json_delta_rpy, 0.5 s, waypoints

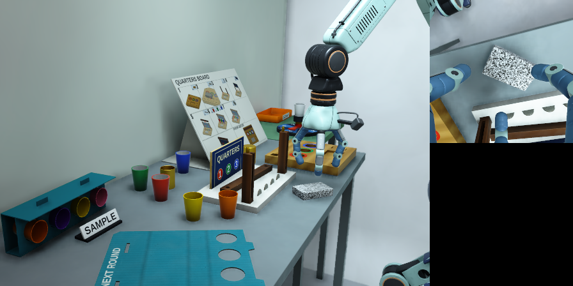R 319 303 78, 0 -1 -100, 74 67 -1, 81, tips 0 -49 147, 42 24 146, -42 24 146. Base. Camera 139 1308 398, 40 -88 -26, -91 -42 1

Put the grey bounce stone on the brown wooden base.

{"arm": {"position": {"x": -1.8, "y": 5.5, "z": -24.4}, "rotation": {"roll": -0.1, "pitch": 0.0, "yaw": 3.1}, "thumb": {"thumb_x": 0.0, "thumb_y": 0.8, "thumb_z": 0.7}, "index": {"index_x": 0.2, "index_y": 0.0, "index_z": -0.1}, "middle": {"middle_x": -0.2, "middle_y": 0.0, "middle_z": -0.1}}}
